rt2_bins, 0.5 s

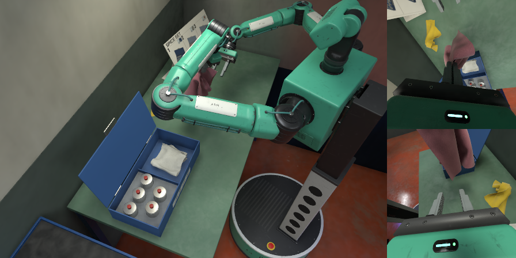R 536 12 1130, -18 80 -56, 97 22 0, 38. L 520 143 1246, 24 9 -97, -92 32 -20, 2. Base. Camera -140 946 2135, 41 -46 -78, -75 -66 -1

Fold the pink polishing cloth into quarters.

0 128 143 127 146 134 119 167 128 128 127 125 127 139 255 128 128 128
